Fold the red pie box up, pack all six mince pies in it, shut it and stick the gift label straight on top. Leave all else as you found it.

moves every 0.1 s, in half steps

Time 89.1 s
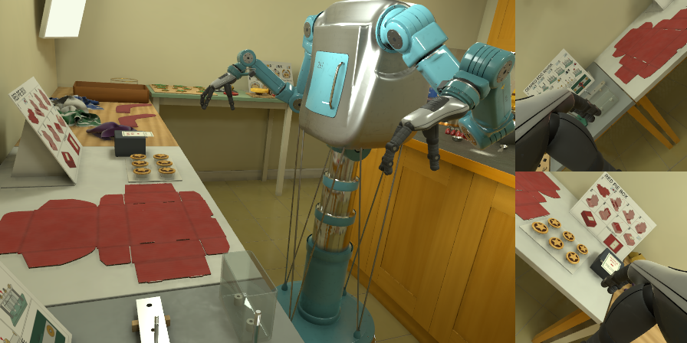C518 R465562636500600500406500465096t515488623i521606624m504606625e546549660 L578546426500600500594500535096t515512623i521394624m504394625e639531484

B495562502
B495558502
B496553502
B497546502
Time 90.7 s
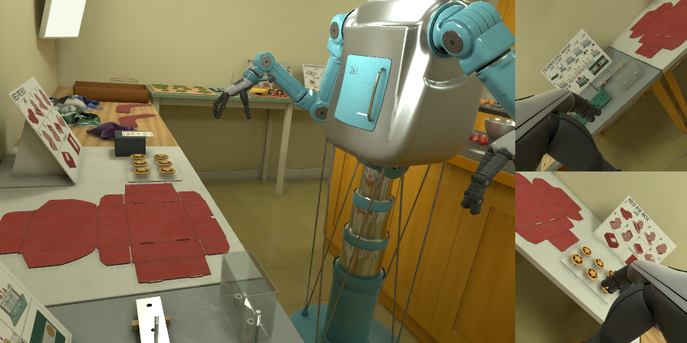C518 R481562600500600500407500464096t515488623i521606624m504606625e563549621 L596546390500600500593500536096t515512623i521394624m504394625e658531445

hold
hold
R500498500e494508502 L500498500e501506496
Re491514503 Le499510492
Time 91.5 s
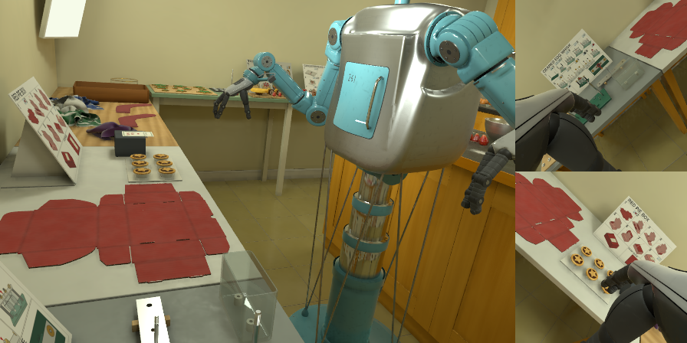C518 R481562600500600500407500464096t515488623i521606624m504606625e561553622 L596546390500600500593500536096t515512623i521394624m504394625e658535443

Re479524508 Le499518485
Re477526508 Le498520484
R500498500e473528508 L500498500e496522482
Re469530509 Le495524481
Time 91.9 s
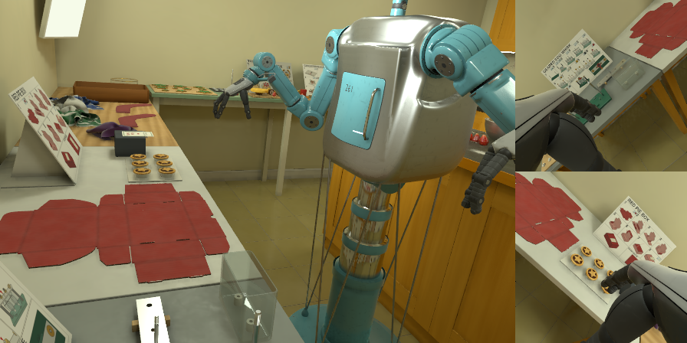C518 R481562600500600500407500464096t515488623i521606624m504606625e556559623 L596546390500600500593500536096t515512623i521394624m504394625e657539440

Re467530510 Le494524479
Re465530510 Le494524479
Re463530509 Le492522479
Re463528509 Le492522477
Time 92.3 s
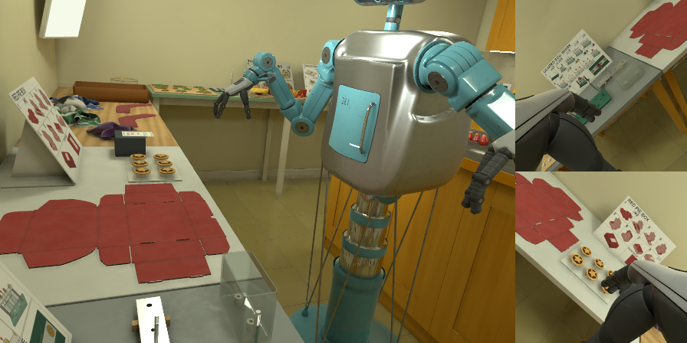C518 R481562600500600500407500464096t515488623i521606624m504606625e549565625 L596546390500600500593500536096t515512623i521394624m504394625e656544435

Re461526510 Le492522477
Re459526511 Le490522478
Re458524509 Le490522478
Re464518519 Le490520478
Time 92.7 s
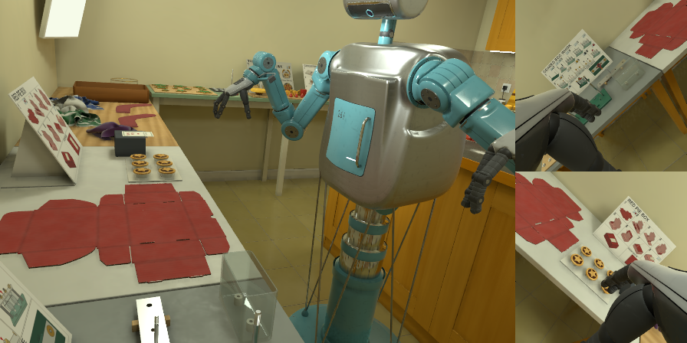C518 R481562600500600500407500464096t515488623i521606624m504606625e541571627 L596546390500600500593501536096t515512623i521394624m504394625e654549431

Re469508532 Le490520478
Re474502539 Le487520477
Re476500539 Le487520477
Re476500534 Le485518478
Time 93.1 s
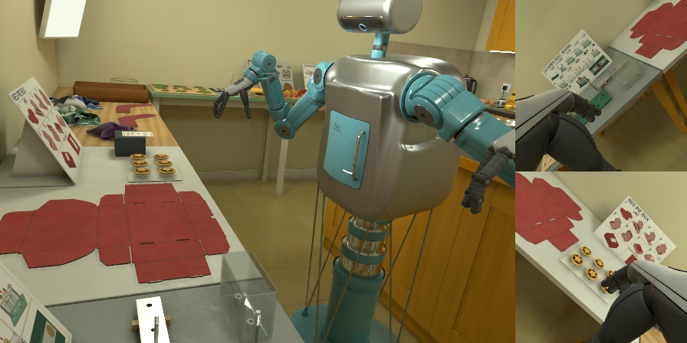C518 R481562600500600500407500464096t515488623i521606624m504606625e535572635 L596546390500600500593500536096t515512623i521394624m504394625e651553426

Re477500530 Le486518479
Re478500527 Le486516479
Re477500525 Le486516479
Re477502523 L500502500e484516478
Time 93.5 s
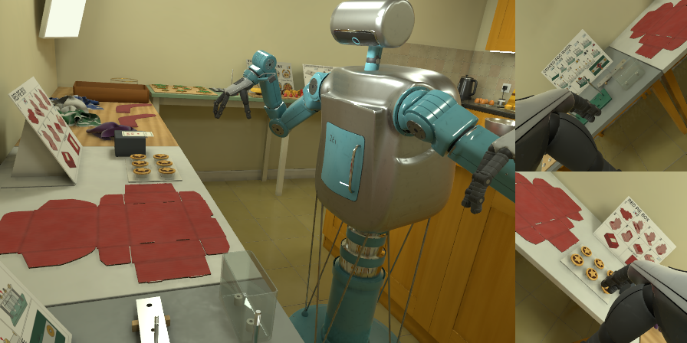C518 R481562600500600500407500464096t515488623i521606624m504606625e530572641 L596546390499600500593501536096t515512623i521394624m504394625e648556422

Re475502520 Le484516480
R500502500e476502517 Le489510483
Re484500514 Le497506491
Re489500510 Le500502494
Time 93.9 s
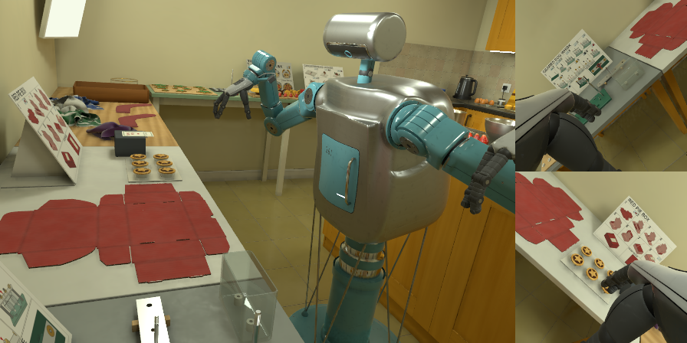C518 R481562600500600500407500464096t515488623i521606624m504606625e525572644 L596546390499600500593501536096t515512623i521394624m504394625e646559418

Re492500507 L500502500e501502497
R500502500e494500506 Le501502497
Re496500506
hold
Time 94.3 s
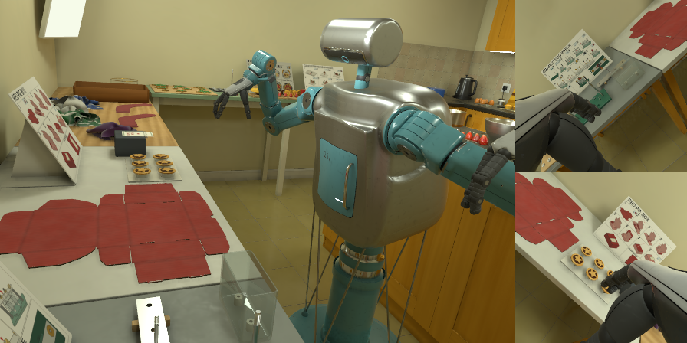C518 R481562600500600500407500464096t515488623i521606624m504606625e524572646 L596546390500600500593500536096t515512623i521394624m504394625e646559418

R500502500
R500502500
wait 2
Lm500501500
Li498500500m500515500
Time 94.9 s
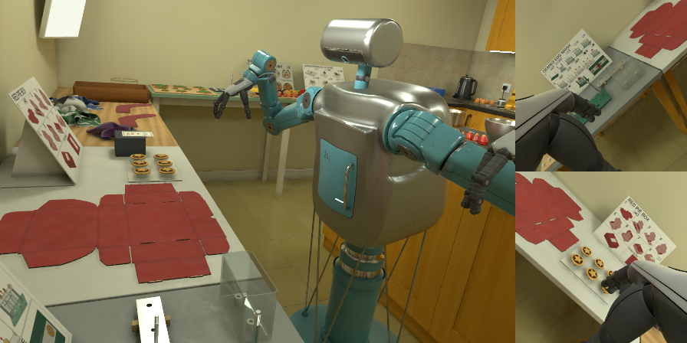C518 R481562600500600500407500464096t515488623i521606624m504606625e524572646 L596546390500600500593500536096t515512623i521394624m504394625e646559417

Li496500500m500547485
Li495500500m501556465
Li496500500m502544453
Lm502520462
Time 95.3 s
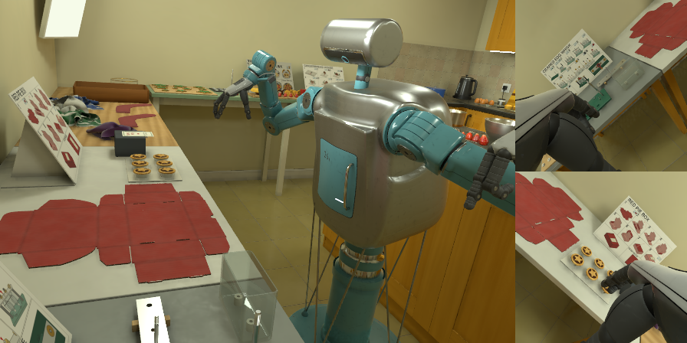C518 R481562600500600500407500464096t515488623i521606624m504606625e524572646 L596546390500600500593500536073t515512623i516395624m505454586e646559417

Lm501506481
Lm501502493
Lm500500498
Rm500499500
Ri498500500m500485500
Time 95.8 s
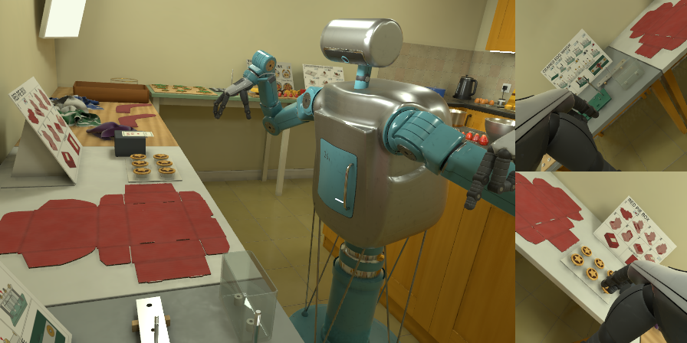C518 R481562600500600500407500464096t515488623i521606624m504606625e524572646 L596546390500600500593500536072t515512623i516395624m506456574e646559417

Ri496500500m500453485
Ri495500500m501444465
Ri496500500m502456453
Rm502480462
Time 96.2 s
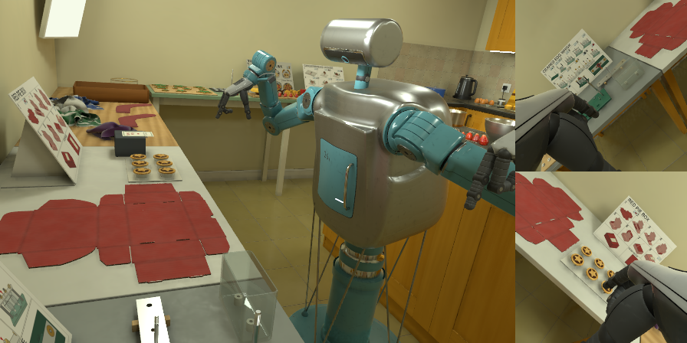C518 R481562600500600500407500464075t515488623i516605624m505549594e524572646 L596546390500600500593500536072t515512623i516395624m506456574e646559417

hold
hold
hold
hold
L497502499
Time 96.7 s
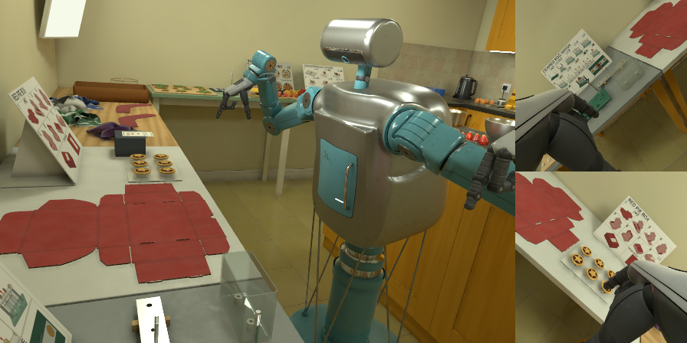C518 R481562600500600500407500464072t515488623i516605624m506543574e524572646 L596546390500600500593500536072t515512623i516395624m506456574e646559417

L495506498503500501500
L490510497
L486512497504498501500e492508495
L482516496505498502500e487518494
